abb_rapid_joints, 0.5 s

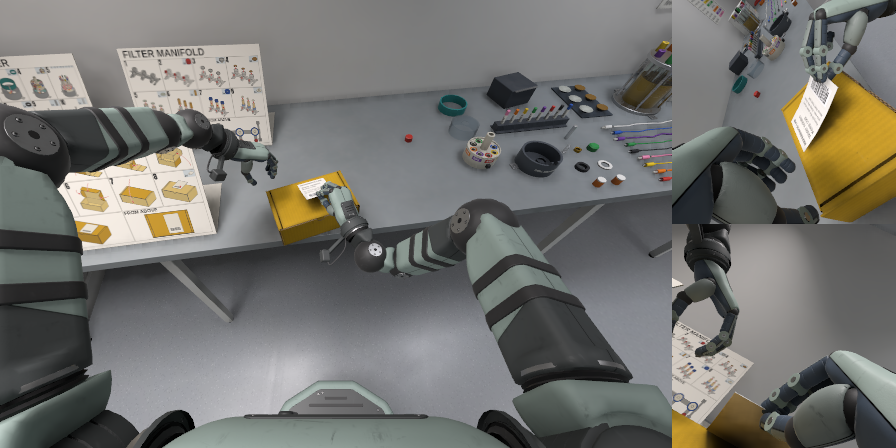R joints 83 3 22 80 -81 55 -84, 589 36 930, 71 55 -44, 51 3 86, 0, tips 13 32 104, 19 40 105, 5 42 105, -9 36 47. L joints 119 21 15 72 -15 -33 -61, 622 181 953, 1 -1 -100, -55 84 -1, 33, tips 13 -16 104, 18 -62 105, 3 -62 105, -11 -63 102. Torso joints 742. Base. Head 0 55. Camera 128 1 1465, 57 0 -82, 0 -100 0
T_ROB_R: MoveAbsJ [83.1,3.4,22.0,79.5,-81.1,54.7,-83.7], vmax, fine, tool0;
T_ROB_R: g_MoveTo 0.0;
T_ROB_R: Set_thumb [12.6,31.6,104.1];
T_ROB_R: Set_index [19.2,39.9,104.6];
T_ROB_R: Set_middle [5.5,42.3,104.8];
T_ROB_R: Set_ring [-8.8,36.3,47.3];
T_ROB_L: MoveAbsJ [118.9,20.6,14.8,72.0,-14.8,-32.6,-61.2], vmax, fine, tool0;
T_ROB_L: g_MoveTo 33.4;
T_ROB_L: Set_thumb [12.7,-16.2,104.1];
T_ROB_L: Set_index [17.6,-62.4,105.3];
T_ROB_L: Set_middle [3.5,-62.1,105.2];
T_ROB_L: Set_ring [-10.6,-62.9,102.4];
Set_torso [742.4];
Set_base [0.0,0.0,0.0];
Set_head [0.0,55.0];

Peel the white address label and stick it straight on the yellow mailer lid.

T_ROB_R: MoveAbsJ [68.3,7.9,34.7,69.6,-84.1,40.0,-94.0], vmax, fine, tool0;
T_ROB_R: Set_thumb [13.7,37.8,102.0];
T_ROB_R: Set_index [18.0,35.6,102.8];
T_ROB_R: Set_middle [5.0,38.8,103.0];
T_ROB_R: Set_ring [-8.8,36.0,47.5];
T_ROB_L: MoveAbsJ [118.8,20.6,14.9,72.1,-14.9,-32.4,-61.2], vmax, fine, tool0;
T_ROB_L: g_MoveTo 33.9;
T_ROB_L: Set_thumb [12.8,-16.1,104.1];
T_ROB_L: Set_index [17.6,-62.6,105.3];
T_ROB_L: Set_middle [3.5,-62.0,105.2];
T_ROB_L: Set_ring [-10.6,-62.7,102.3];
Set_torso [743.5];
Set_base [0.1,-0.2,0.0];
Set_head [0.0,54.9];
